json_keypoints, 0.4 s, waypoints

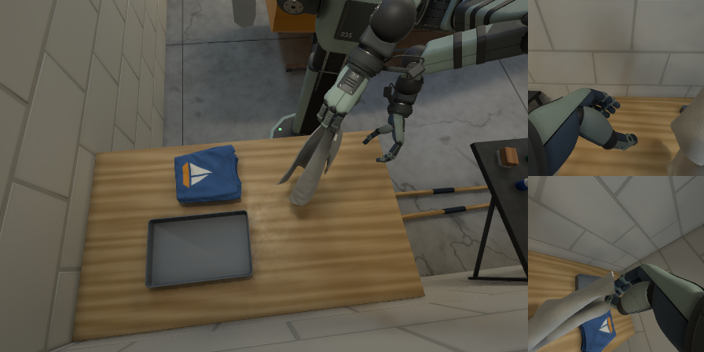R 540 -86 517, 10 -5 -99, 87 -49 12, 0, tips 12 34 103, 18 46 105, 4 47 105, -10 41 103. L 469 88 311, 45 -59 -67, -79 -62 1, 52, tips 12 -7 105, 18 -71 105, 3 -72 105, -11 -72 102. Base. Camera 855 -200 982, -35 -3 -94, -16 99 3
{"right": {"points": [527.6, -79.7, 635.8, 531.1, -81.3, 515.4, 548.5, -91.1, 517.7], "thumb": [12.2, 34.1, 103.1], "index": [18.3, 46.4, 105.1], "middle": [4.1, 47.3, 104.8], "ring": [-10.4, 41.5, 102.6]}, "left": {"points": [414.0, 159.1, 390.6, 440.2, 65.9, 311.1, 496.8, 110.2, 310.4], "thumb": [12.5, -7.0, 104.6], "index": [18.0, -71.4, 105.3], "middle": [3.1, -71.6, 105.4], "ring": [-10.9, -71.9, 102.4]}, "base": [0.0, 0.0, 0.000]}

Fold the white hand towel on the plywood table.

{"right": {"points": [532.3, -73.1, 636.2, 536.7, -73.6, 515.8, 555.9, -78.7, 518.2], "thumb": [14.8, 46.4, 97.8], "index": [17.2, 36.8, 101.2], "middle": [4.1, 43.8, 103.4], "ring": [-10.4, 41.4, 102.6]}, "left": {"points": [414.2, 159.2, 390.5, 440.4, 66.0, 311.1, 497.0, 110.3, 310.3], "thumb": [12.6, -7.6, 104.5], "index": [18.0, -71.6, 105.3], "middle": [3.2, -71.8, 105.4], "ring": [-10.9, -72.1, 102.4]}}
